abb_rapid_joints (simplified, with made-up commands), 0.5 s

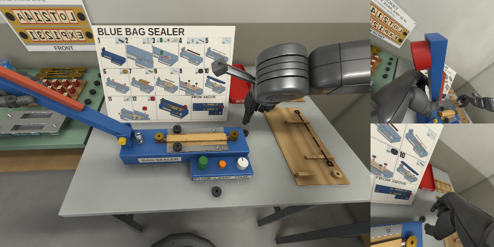R joints 139 44 -121 127 -105 85 -68, 464 -209 111, 0 0 -100, 84 -54 0, 19, tips 14 22 124, 15 71 125, 6 43 74, -10 40 65, -21 39 59. L joints 97 97 -83 117 164 -36 11, 432 269 242, -3 -99 -17, -100 3 0, 16, tips 15 -24 124, 15 -65 126, 6 -45 62, -10 -43 55, -22 -41 51. Torso joints 171. Base. Head -4 40. Camera 167 -4 445, 63 -6 -77, -7 -100 1
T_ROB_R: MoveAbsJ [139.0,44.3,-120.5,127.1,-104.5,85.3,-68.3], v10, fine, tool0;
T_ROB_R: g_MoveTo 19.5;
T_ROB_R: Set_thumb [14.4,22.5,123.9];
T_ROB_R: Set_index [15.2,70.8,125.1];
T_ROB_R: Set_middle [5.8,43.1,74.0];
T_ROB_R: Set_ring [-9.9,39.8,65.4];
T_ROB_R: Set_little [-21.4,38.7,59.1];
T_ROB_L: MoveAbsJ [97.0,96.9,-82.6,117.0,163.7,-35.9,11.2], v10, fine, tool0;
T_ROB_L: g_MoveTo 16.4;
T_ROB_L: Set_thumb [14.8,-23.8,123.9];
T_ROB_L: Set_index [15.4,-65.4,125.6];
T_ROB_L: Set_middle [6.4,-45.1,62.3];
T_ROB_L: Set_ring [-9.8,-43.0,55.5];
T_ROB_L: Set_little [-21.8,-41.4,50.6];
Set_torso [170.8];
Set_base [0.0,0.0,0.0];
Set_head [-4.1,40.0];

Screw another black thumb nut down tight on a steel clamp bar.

T_ROB_R: MoveAbsJ [136.1,66.6,-125.0,125.4,-104.2,50.9,-138.0], v200, fine, tool0;
T_ROB_R: g_MoveTo 19.8;
T_ROB_R: Set_thumb [14.2,22.4,123.9];
T_ROB_R: Set_index [15.0,70.7,125.1];
T_ROB_R: Set_middle [5.7,43.2,74.2];
T_ROB_R: Set_ring [-9.9,39.8,65.6];
T_ROB_R: Set_little [-21.0,38.7,58.5];
T_ROB_L: MoveAbsJ [96.9,96.9,-82.7,116.9,163.9,-35.9,10.9], v10, fine, tool0;
T_ROB_L: g_MoveTo 1.1;
T_ROB_L: Set_thumb [17.8,-38.8,120.8];
T_ROB_L: Set_index [16.8,-50.8,121.6];
T_ROB_L: Set_middle [6.4,-45.2,62.3];
T_ROB_L: Set_ring [-9.9,-43.2,55.1];
T_ROB_L: Set_little [-21.4,-41.4,50.6];
Set_torso [171.7];
Set_base [0.1,0.0,0.0];
